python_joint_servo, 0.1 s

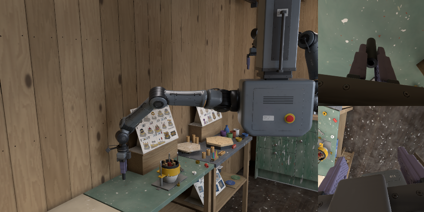R joints 157 0 -141 69 79 104 -64, 392 5 693, 0 0 -100, 0 -100 0, 94. L joints 59 107 -113 67 -42 27 -31, 55 811 110, 0 0 -100, 100 -1 0, 19. Torso joints 753. Base. Camera -1389 367 774, 97 15 -18, 15 -99 -2
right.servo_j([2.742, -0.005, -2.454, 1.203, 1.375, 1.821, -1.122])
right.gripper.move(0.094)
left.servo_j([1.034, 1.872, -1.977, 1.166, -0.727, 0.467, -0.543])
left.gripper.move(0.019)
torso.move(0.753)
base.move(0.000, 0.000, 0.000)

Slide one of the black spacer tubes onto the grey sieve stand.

right.servo_j([2.743, -0.009, -2.463, 1.205, 1.394, 1.814, -1.111])
left.servo_j([1.031, 2.019, -1.843, 1.415, -0.831, 0.330, -0.565])
left.gripper.move(0.000)
torso.move(0.755)
